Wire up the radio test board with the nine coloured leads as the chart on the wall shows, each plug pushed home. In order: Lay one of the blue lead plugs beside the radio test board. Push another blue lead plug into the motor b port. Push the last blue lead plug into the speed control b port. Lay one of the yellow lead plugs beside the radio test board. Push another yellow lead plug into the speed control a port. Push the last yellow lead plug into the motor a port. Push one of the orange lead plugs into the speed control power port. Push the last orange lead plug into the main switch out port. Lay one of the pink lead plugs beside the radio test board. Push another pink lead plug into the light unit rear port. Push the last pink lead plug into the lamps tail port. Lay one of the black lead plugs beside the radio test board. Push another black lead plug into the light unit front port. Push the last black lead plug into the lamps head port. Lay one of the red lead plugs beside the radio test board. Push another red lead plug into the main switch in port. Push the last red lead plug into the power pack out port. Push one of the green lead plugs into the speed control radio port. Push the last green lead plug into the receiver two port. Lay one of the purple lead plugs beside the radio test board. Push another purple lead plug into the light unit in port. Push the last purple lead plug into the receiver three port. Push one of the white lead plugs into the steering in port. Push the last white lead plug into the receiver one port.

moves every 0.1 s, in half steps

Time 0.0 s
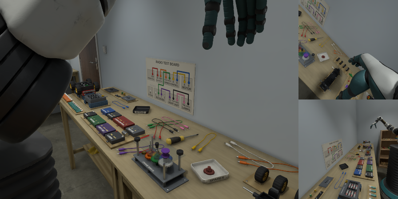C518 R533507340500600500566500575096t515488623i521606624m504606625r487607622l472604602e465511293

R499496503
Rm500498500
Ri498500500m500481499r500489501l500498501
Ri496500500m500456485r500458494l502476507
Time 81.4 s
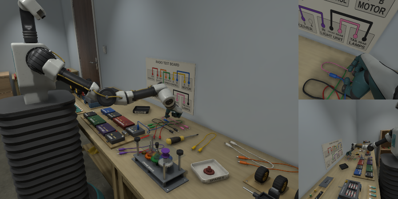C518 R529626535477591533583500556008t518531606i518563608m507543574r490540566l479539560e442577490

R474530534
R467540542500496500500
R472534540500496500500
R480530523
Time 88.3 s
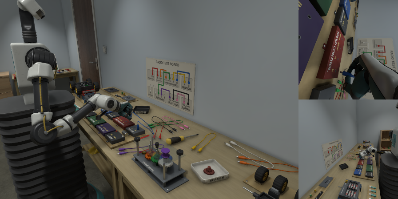C518 R471620521570570512489494599000t518536606i518556609m507545563r490543555l477542551e382602442

hold
hold
R499508503
R500518504
R500518504
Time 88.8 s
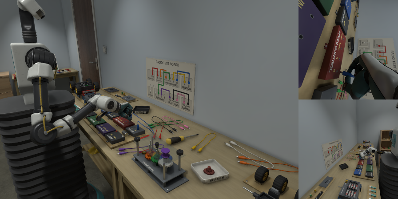C518 R471622521570570512489494599000t518536606i518556609m507545563r490543555l477542551e381603444

R499510503
R501504502
hold
hold
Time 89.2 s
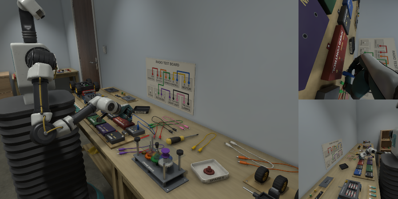C518 R471623521570570512489494599000t517536606i518557608m507545563r490543555l477542551e380603444

hold
Rt503516492i504484490
Rt503518490i504482488
R499500503t503520488i504480486
R498502501t503522486i505478484
R496502500t504524484i506476482
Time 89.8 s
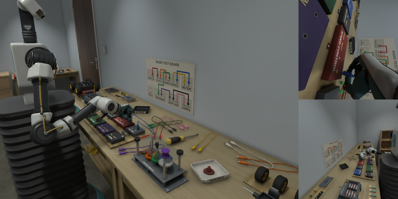C518 R471624521570570512489494599000t517536605i519556608m507545563r490543555l477542551e380603444

R492502497
R491502495
R489500496499500498500
R490498498500500491500
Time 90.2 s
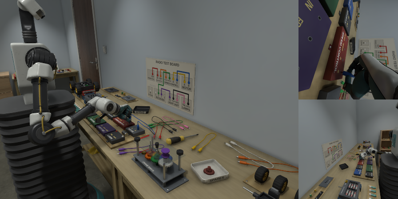C518 R470624520571570512489494599000t517536606i518556608m507545563r490543555l477542551e379603443

R489500501501500484500
R490500503503500479500
R490500503503500479500
R492500502
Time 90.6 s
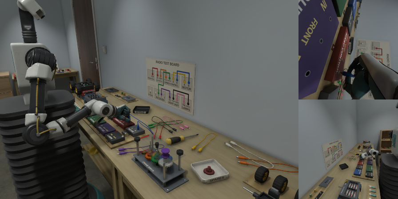C518 R469623520579559513489493599000t517536606i518556608m507545563r490543555l477542551e372604445

hold
hold
R497502504499500498500
R495502503
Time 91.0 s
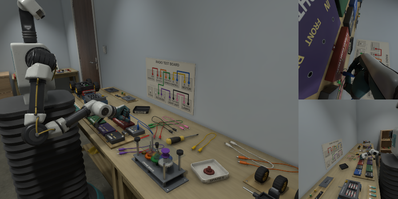C518 R469623520580558513488494599000t517536606i518556608m507545563r490543555l477542551e370604445

R495504503501500497500
R496506502501500497500
hold
hold
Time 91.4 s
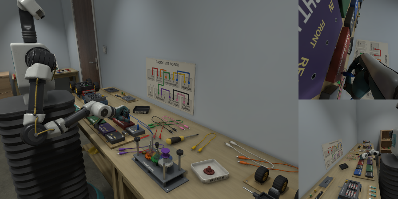C518 R468624520581556514488493599000t516536606i518556608m507545563r490543555l477542551e369604446

hold
R498506501
R498510501
R497516499
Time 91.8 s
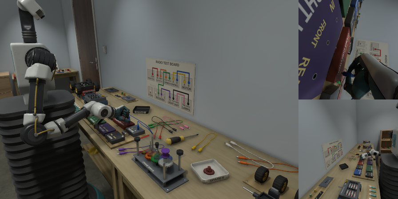C518 R468624520582556514488493599000t516536606i518556608m507545563r490543555l477542551e369604446

R499520498
R499520498t507524483i506477482l501500500
hold
hold
